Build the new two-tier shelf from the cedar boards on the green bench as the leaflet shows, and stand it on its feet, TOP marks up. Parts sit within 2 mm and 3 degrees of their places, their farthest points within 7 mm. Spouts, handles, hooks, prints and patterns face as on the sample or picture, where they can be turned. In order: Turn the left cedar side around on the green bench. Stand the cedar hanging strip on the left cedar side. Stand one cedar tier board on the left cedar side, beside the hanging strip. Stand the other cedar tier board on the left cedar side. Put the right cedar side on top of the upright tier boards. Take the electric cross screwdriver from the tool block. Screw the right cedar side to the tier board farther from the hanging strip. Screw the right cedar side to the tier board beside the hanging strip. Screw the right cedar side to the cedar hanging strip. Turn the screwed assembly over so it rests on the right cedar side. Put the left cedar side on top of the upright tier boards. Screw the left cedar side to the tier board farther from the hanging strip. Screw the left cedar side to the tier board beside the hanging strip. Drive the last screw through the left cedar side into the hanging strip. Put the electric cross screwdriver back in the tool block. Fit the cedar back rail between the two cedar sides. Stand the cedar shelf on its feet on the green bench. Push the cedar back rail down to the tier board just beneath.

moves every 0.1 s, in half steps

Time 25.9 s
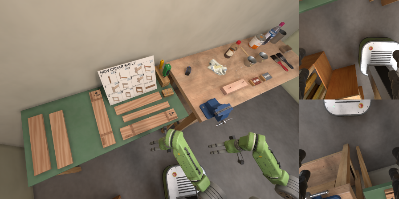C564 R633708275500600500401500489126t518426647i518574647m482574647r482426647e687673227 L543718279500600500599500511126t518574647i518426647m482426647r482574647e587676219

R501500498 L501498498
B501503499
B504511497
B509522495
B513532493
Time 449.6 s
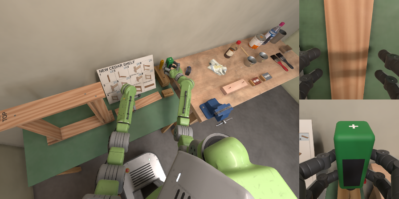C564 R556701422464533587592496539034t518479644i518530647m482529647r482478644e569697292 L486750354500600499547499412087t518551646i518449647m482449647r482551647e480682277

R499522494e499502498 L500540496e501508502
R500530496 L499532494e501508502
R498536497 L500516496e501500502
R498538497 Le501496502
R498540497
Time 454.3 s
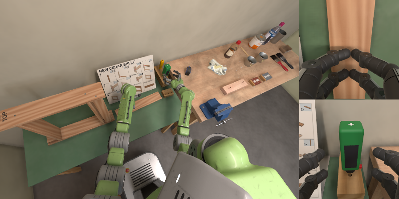C564 R561713410464533587592496539071t518456647i518544647m482544647r482457646e569703279 L486748354500600500547500412001t518510647i518493647m482492647r482508647e480682277

R522478475498498501500 Lt500512499i500484499m500485499r500515499
R538466461497494502500 Lt500516500i500481500m500481500r500518500
R550456452498492504500 Lt500518500i500480500m500481500r500519500
R558448445496490505500 Lt500518500i500480500m500481500r500519500
R563446442496490505500 Lt500518500i500480500m500481500r500519500
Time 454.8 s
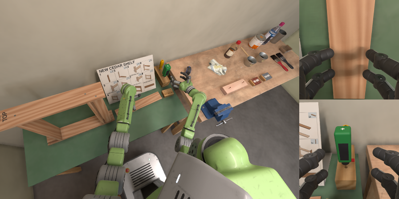C564 R573703398458534584589500545071t518456647i518544647m482544647r482457646e572702276 L486748354500600500547500412053t518535647i518466646m482467647r482533647e480682277

R563446442496490505500 Lt500518500i500481500m500481500r500519500
R560444441499488505500
R560444441499488505500
R562446440498490504500
R561446438498492501500
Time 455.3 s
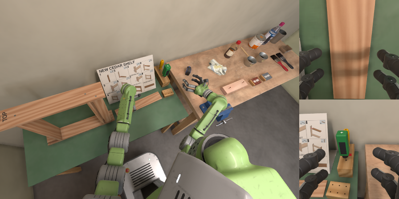C564 R588690384450533580585504552071t518456647i518544647m482544647r482457646e578698276 L486748354500600500547500412083t518550647i518451646m482451647r482549647e480682277

R560446437500492500500 Lr500501500
R557446439502492499500
R555448440502492496500
R546456447
R534466459501496497500
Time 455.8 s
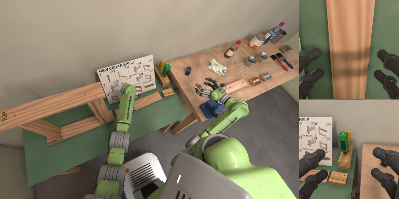C564 R602677369446533577582502557071t518456647i518544647m482544647r482457646e585693275 L486748354500600500547500412083t518550647i518451646m482451647r482550647e480682277

R518480475501498497500
hold
hold
R499498498
hold
hold
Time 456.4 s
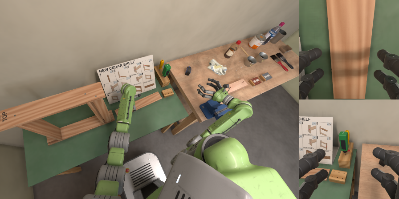C564 R605675366446534577582501557071t518456647i518544647m482544647r482457646e587691275 L486748354500600500547500412083t518550647i518451646m482451647r482550647e480682277

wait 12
L499498498
hold
hold
L499512494500498500500
L498524492
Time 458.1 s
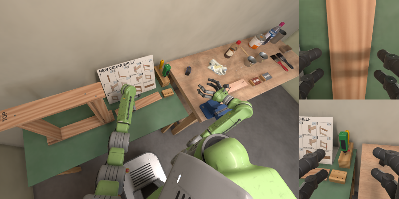C564 R605675366446534577582501557071t518456647i518544647m482544647r482457646e587691275 L486750354500600500548500412083t518550647i518451646m482451647r482550647e480682277

L499528494
Re509512507 L500524496503498501500e501498502
L500522496
L500518496
L500510496
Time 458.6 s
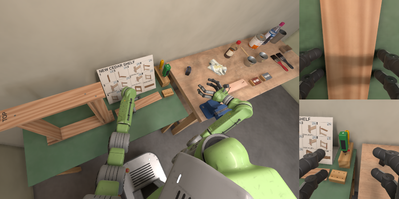C564 R605675366446534577582501557071t518456647i518544647m482544647r482457646e588693276 L486756354500600500548501412083t518550647i518451646m482451647r482550646e480683277

hold
R498498497 L500504496500500500500
hold
Lt500497500i500503500m500503500r500497500
Lt500495500i500505500m500505500r500494500
Lt500495500
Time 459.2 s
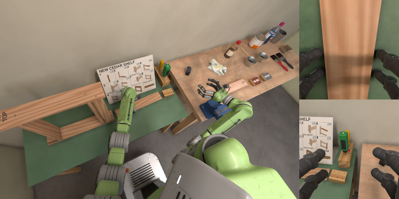C564 R605675366446534577582501557071t518456647i518544647m482544647r482457646e588693276 L486756354499600500548500412080t518548647i518452646m482451647r482549646e480682277

L498504497i500506500m500505500
Lt500498500m500505500r500495501
Lt500498500
hold
Lt500499500i500504500m500503500
Lt500496500i500509500m500508500r500490500
Lt500494500i500512500m500511500r500487500
Li500510500
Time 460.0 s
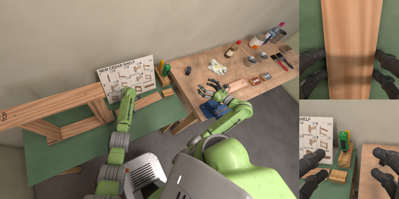C564 R605675366446534577582501557071t518456647i518544647m482544647r482457646e588693276 L486756354500600500548500412072t518545647i518457646m482458646r482546646e480682277

Lt500492499i500511499m500510499r500488499
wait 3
L500500496
L498494497498500501500
L499488498498500504500
L500482500499500505500
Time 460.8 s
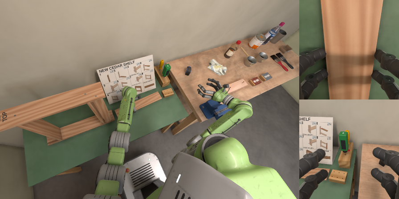C564 R605675366446534577582501557071t518456647i518544647m482544647r482457646e588693276 L486755354498600499548500412070t518544646i518458646m482458647r482545646e480682278

L502478499499500505500
L502480496496500505500
L501486497498500504500
hold
L499498498
hold
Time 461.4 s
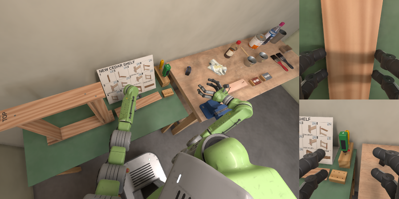C564 R605675366446534577582501557071t518456647i518544647m482544647r482457646e588693276 L486752354494600498548501412070t518544646i518458646m482458647r482545646e482680279

L498498497
L487498489
L475498482
L469498479
L469498483
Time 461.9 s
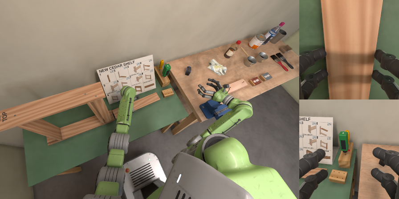C564 R605675366446534577582501557071t518456647i518544647m482544647r482457646e588693276 L482752352494600498548501412070t518544646i518458646m482458647r482545646e480682276

L478500487
L488502491501500497500
L494504494
L498504497
L499502498
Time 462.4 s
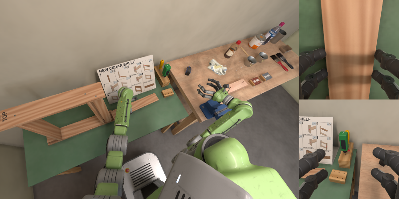C564 R605675366446534577582501557071t518456647i518544647m482544647r482457646e588693276 L479753350496600498548500412070t518544646i518458646m482458646r482545646e478684274

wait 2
L498500497502500499500t500494500i500508500m500507500r500492500
Lt500498500i500503500m500502500r500497500
Lt500501500i500499500m500499500r500501500
Lt500501500i500499500m500499500r500501500
Lt500502500i500498500m500498500r500502500
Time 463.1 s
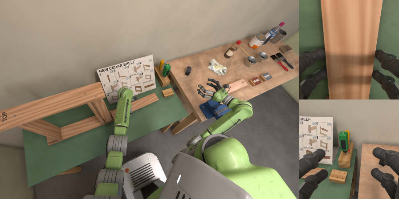C564 R605675366446534577582501557071t518456647i518544647m482544647r482457646e588693276 L479753350496600499548501412074t518546647i518456647m482456647r482546646e478684274

Lt500503500i500498500m500498500r500503500
Lt500503500i500497500m500497500r500503500
Lt500501500i500496500m500496500r500501500
Li500497500m500497500
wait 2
L500502496
L501506495
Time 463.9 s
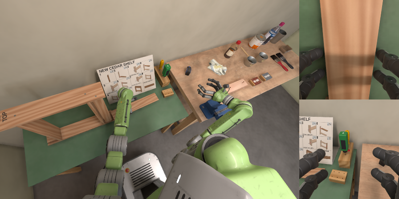C564 R605675366446534577582501557071t518456647i518544647m482544647r482457646e588693276 L479754350496600499548501412080t518548647i518452647m482452647r482548646e478684274

hold
hold
hold
Lt500494500i500506500m500506500r500494500
Lt500488500i500511500m500511500r500488500
Lt500488500i500512500m500512500r500487500
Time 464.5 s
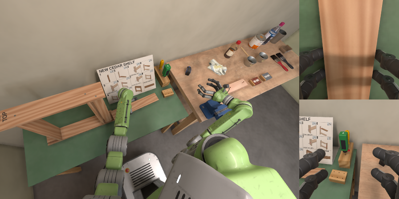C564 R605675366446534577582501557071t518456647i518544647m482544647r482457646e588693276 L479754350496600499548501412072t518544647i518456647m482456647r482544646e478685273

Lt500499500i500502500m500501500r500498500
Lt500492499i500515499m500515499r500486499
Lt500482497i500529495m500529495r500473496
Lt500475495i500537491m500537491r500464492
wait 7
L502492499
L508478502
L517468509
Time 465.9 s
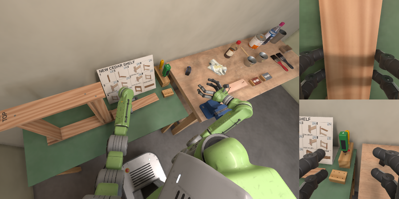C564 R605675366446534577582501557071t518456647i518544647m482544647r482457646e588693276 L480751350496600499548501412068t518542647i518458647m482458647r482542646e478684274

L525468511
L529470513
L528472512
L519480509
L508490502
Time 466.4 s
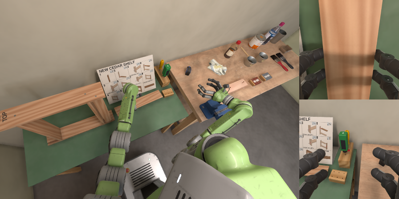C564 R605675366446534577582501557071t518456647i518544647m482544647r482457646e588693276 L486746354496600498548501412068t518542647i518458647m482458647r482542646e481679278

L501496497501500497500
hold
hold
L506486483502500496500
L515472463503500494500
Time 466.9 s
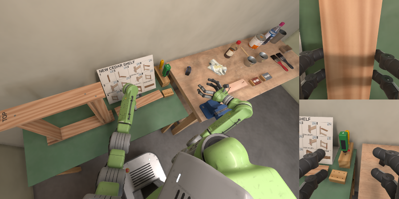C564 R605675367446534577582501557071t518456647i518544647m482544647r482457646e588693276 L487744352498600499548500412068t518542647i518458647m482458647r482542646e481680276

L524464439505500488500
L532460425507500484500
L535462417508500482500
L536466419508500482500e495528424
L530474433504500484500
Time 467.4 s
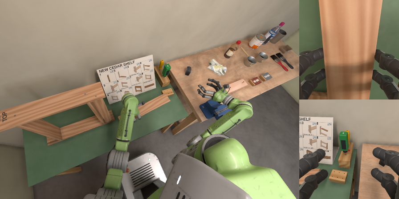C564 R605675366446534577582501557071t518456647i518544647m482544647r482457646e588693276 L496735335510599506548501412068t518542647i518458647m482458647r482542646e480688256

L523482452502500487500
L513490474
hold
hold
hold
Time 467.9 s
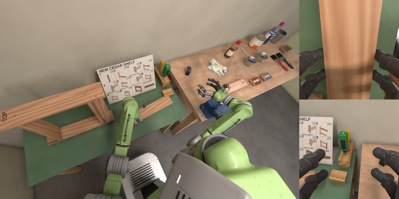C564 R605675366446534577582501557071t518456647i518544647m482544647r482457646e588693276 L499733329515599507548499412068t518542647i518458647m482458647r482542646e480689250

B500500501
B495501511
B487501528
B480501545
B477501553
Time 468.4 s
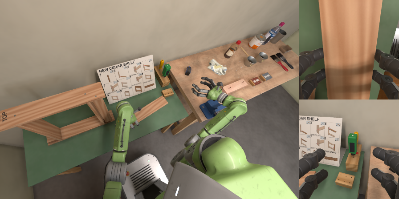C564 R593675368439534571576501565071t518456647i518544647m482544647r482457646e585693276 L491733320514599508556498417068t518542647i518458647m482458647r482542646e479689241

B477502552
B481501541
B490501523
hold
hold
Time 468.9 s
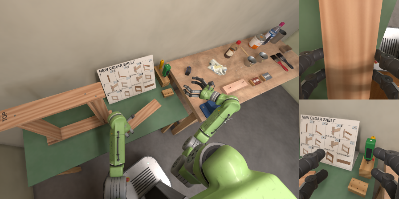C564 R580675366432534565569501572071t518456647i518544647m482544647r482457646e580693275 L484732309513599510564499423068t518542647i518458647m482458647r482542646e480689228

hold
hold
hold
hold
hold
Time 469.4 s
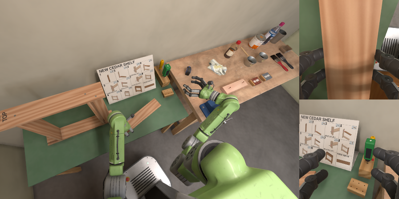C564 R580675367432534565569501572071t518456647i518544647m482544647r482457646e580693275 L483733309514599510564499423068t518542647i518458647m482458647r482542646e479689228

hold
hold
L495498498
L481494490507500495500
L466492480515500488500
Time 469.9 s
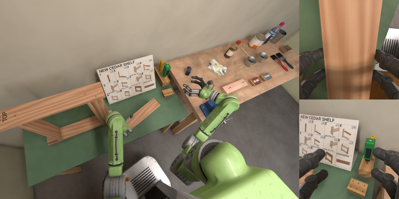C564 R580675367432534565569501572071t518456647i518544647m482544647r482457646e580693275 L481732309516598512564499423068t518542647i518458647m482458646r482542646e479689227

L444488473522502484500
L428488470527502480500
L421488468528502477500
L421490468528502477500
L421488468529500479500
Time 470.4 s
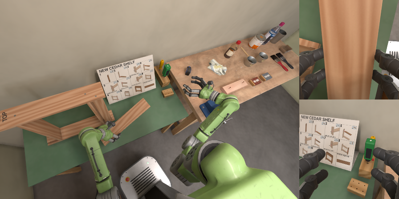C564 R580675367432534565569501572071t518456647i518544647m482544647r482457646e580693275 L462729302534587535563506423068t518542647i518458647m482458646r482542646e473694214

L421488468531500479500
L420490467530502477500
L420490467528502477500
L421490468528500477500
L421490468528500477500
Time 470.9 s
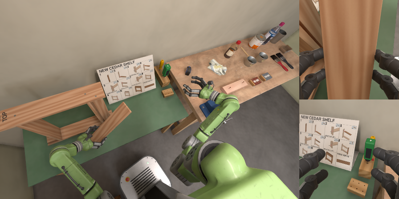C564 R580675367432534565569501572071t518456647i518544647m482544647r482457646e581693275 L443726295549569554565513425068t518542647i518458647m482458647r482542646e467696209

Re500498500 L418490467529500479500e456506501
L416488466529496481500
L413486463528488482500
L409484458524480485500
L408484456519474489500
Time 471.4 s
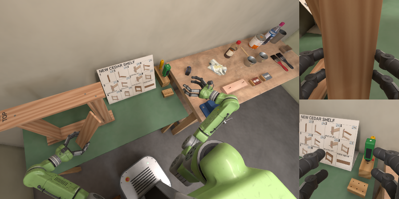C564 R580675367432534565569501572071t518456647i518544647m482544647r482457646e580693275 L417722285552541575575520436068t518542647i518458646m482458647r482542646e456696207

L411484457518470491500
L411484457518470491500
L409484458518470490500
L409484460518470490500
L411484459518470491500
